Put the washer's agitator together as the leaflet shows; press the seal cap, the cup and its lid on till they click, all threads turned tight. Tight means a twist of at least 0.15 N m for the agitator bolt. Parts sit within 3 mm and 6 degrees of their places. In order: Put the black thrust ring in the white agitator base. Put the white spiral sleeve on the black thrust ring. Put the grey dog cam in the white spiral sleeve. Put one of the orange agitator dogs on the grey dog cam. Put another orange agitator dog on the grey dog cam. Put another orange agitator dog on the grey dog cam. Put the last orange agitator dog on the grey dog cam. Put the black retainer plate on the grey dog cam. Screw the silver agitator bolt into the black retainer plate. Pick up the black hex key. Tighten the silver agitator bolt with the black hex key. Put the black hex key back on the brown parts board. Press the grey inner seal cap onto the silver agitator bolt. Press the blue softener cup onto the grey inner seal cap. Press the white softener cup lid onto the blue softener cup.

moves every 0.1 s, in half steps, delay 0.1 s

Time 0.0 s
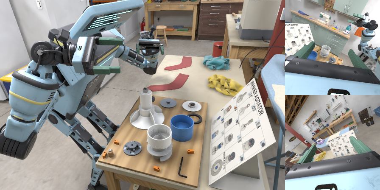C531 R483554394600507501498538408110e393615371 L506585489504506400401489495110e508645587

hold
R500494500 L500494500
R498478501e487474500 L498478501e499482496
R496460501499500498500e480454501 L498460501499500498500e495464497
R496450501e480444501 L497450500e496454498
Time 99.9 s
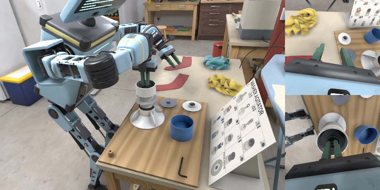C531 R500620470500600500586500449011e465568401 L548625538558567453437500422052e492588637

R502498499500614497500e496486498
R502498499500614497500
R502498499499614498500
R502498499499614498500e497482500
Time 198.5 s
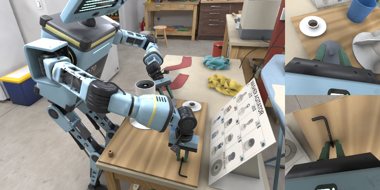C531 R535670395500600500406500533020e462590398 L532664500538566435414500450041e507610611

R502464499 L500518500
R500470500
R498484501
hold
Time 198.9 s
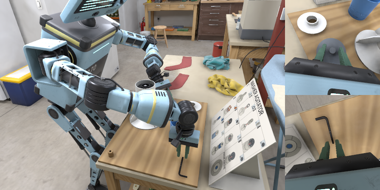C531 R535664395500600500406500533020e461587396 L531666500538566435414500450041e507611611

hold
hold
L500500500500500500468
hold
hold
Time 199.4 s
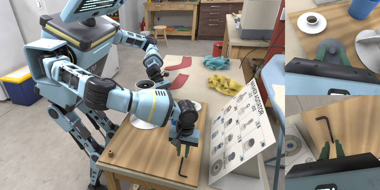C531 R535664395500600500406500533020e461587396 L532666500538566435414500450024e507611611

hold
hold
hold
R503484500501480492540 L499466498500504500500
R505466503502458483540 L499428498500510500500
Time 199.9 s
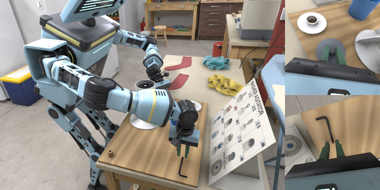C531 R535664395501600500405500531020e460586395 L531666500538566435413500450020e507609611

R503454513497440474540 L499400498500512500500e519428513
R499454527490428469540 L497384497501514502500e519416513
R498454538488424466540 L495376497501516502500e513416510
R498458545487424465540 L492374494500516500500e509416508
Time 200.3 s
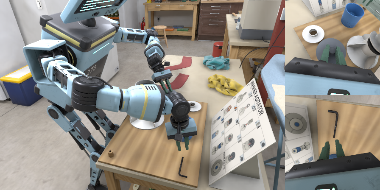C531 R535654399521598501404521483025e449580385 L531643500531566432409500459020e511592614

R496462549482426466540e452482470 L479378486500518500500
R495464553479428465540e460486476 L464382478500518500500
R494472556477428465540e462492479 L442398464500518500500
R493482558472430463535e468500483 L422420452498518501500
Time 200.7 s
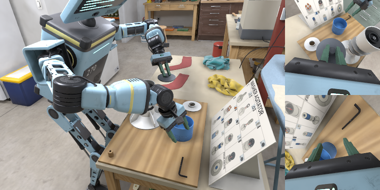C531 R534645412548588506443536426090e439577379 L522614495521566428404501473020e513577612

R494490556468432461500e474506487 L409452445498518501500
R493498558466436461500 L406482445500518500500
R493506560463438461500 L425500455500514500500
R491512559461442459500 L449508469498508501500
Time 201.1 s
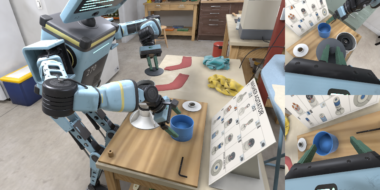C531 R532644425567573514497521402110e435580377 L504608484511566426401501485020e518573599

R494508549468454464500 L472506484
R495506538476466473500 L488504495500502500500
R498504520487482485500
hold
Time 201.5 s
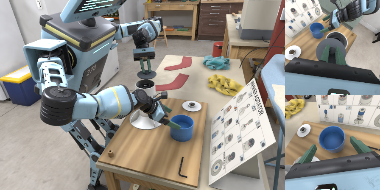C531 R531646434576562520525500403110e433586377 L499609482510566426401500487020e519574596

L502500499
R500500500
Re507490502
hold
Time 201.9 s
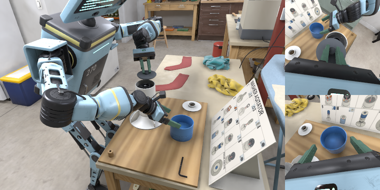C531 R531646434577561520526500403110e433585377 L500609482510566426401500487020e519575596

hold
hold
L495502475
L491506451
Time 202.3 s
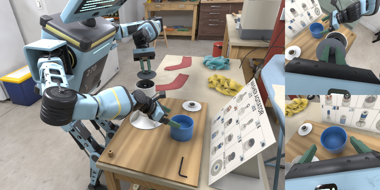C531 R531646434577561520526500403110e434585377 L500609481510566426401500487020e520575594

L489506442502500499500e514498435
L491504448e509494441
L495502465
L496506480
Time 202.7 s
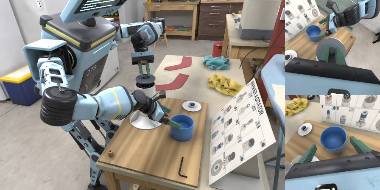C531 R531646434577561520526500403110e433585377 L497610469510567426401501488020e522575581

L498510488
L498512494
L499508498
L500504500
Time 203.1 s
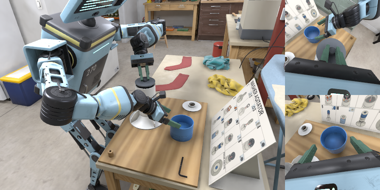C531 R531646434576561520526500403110e434585377 L497613467510566426401501487020e522576579

hold
hold
L500500500
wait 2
L500502500502500499500
L500504500
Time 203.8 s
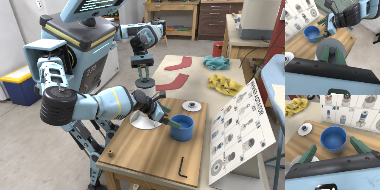C531 R531646434577561520526500403110e434585377 L497613467510567426401501487020e522577579

L500504500
L500506500
hold
hold
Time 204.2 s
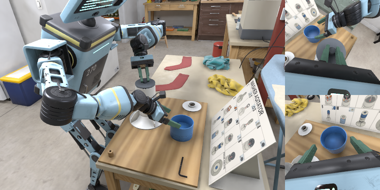C531 R531646434577561520526500403110e434585377 L497614467510567426401501487020e522577579

hold
hold
L500500500
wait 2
L500506500
L500510500
L500514500
L500520500
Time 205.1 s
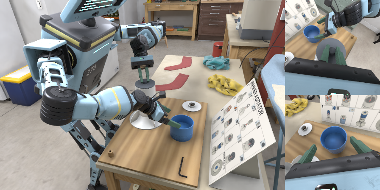C531 R531646434577561520526500403110e433585377 L497614467510566426401501487020e522578579

L500524500
R502500499 L500524500
L500526500
hold
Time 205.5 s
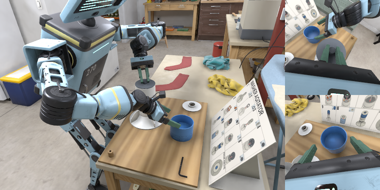C531 R531646434577561520526500403110e434585377 L497615467511565425401502487020e522579579

L500520500
L500512500e501490494
L500504500
L500498500
L500496500
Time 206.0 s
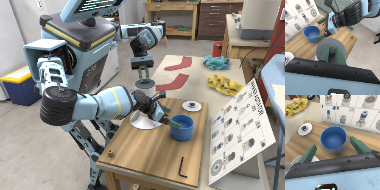C531 R531646434576561520526500403110e434585377 L497615467511566426401502487020e522577579

hold
hold
hold
hold
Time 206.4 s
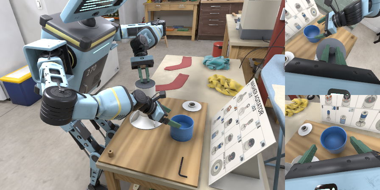C531 R531646434577561520526500403110e433584377 L497614467510567426401501487020e522577579

R504518499498500501500 L500498500500500500516
R510534500 L498496501
R511536501501498502500 L499482506
R514528501 L499466511
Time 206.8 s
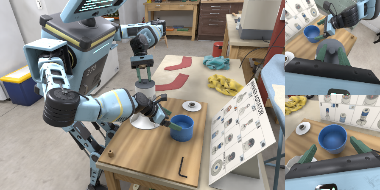C531 R533651434576562521526500404110e435588378 L497612468510567426401501487036e522576579

R515522503 L497460513
R518520506 L498466510
R518518506 L499482506
R518514503 L501494502
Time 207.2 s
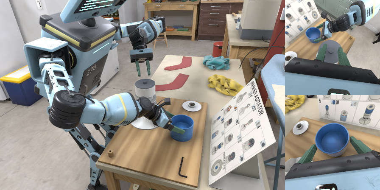C531 R537656435576562521527500404110e439591380 L497606470510567426401502487036e522572581

R511508504
R503504500
hold
hold
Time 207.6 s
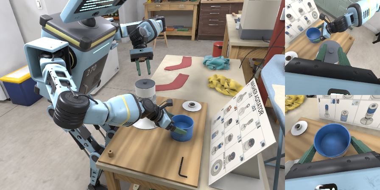C531 R538657435576562521526500404110e440592381 L497605470510567426401502487036e522572581

R500498500500500500484
hold
R500500500
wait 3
R500470500498494501500 L525502518500496500524e497498528
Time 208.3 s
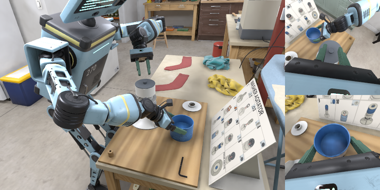C531 R538657435576562521526500404108e440592381 L497606470510567426401501487036e522572581

R500438503498488501500 L553506539500492500500e493502558
R499410506498484501500 L574508556499490498500e488508580
R497400505500482503500e498386501 L585512563499488498500e482514579
R494408502500482503500 L577510553500488500500e483514568
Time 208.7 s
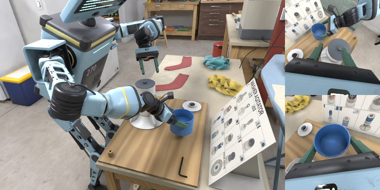C531 R538642436573563528536500407108e440573380 L509607479515566427402502481060e519573596

R491430505498486501500 L560508536498492501500e486508543
R489444506498488501500 L554506525500494500500
R489446506500488503500 L553506524500492500500
R487442506500488500500e487432519 L556508521499492498500
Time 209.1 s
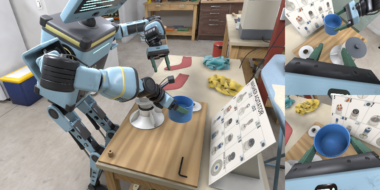C531 R536627437569564535546500411108e439553384 L523609487520566428403502475060e516575605

R482440510500488500500e468478493 L561508517499492498500
R475442513501486502500e461514475 L564508512500492500500
R470438514500484500500e460522473 L569506508500492500500
R458428521500480500500e456530471 L586514504499488498500
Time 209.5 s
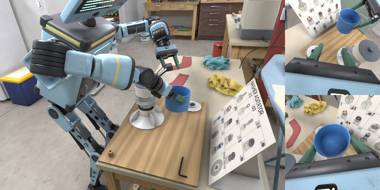C531 R530612439564564542555500417108e431552381 L539610490525565429405502468060e515576606

R442414530500474500500 L607524501497484500500
R425412535502470499500 L603546496496484498500
R412426541502468499500 L586578497496482498500e510538474
R403458546503470497500 L554602500496482498500e505548481
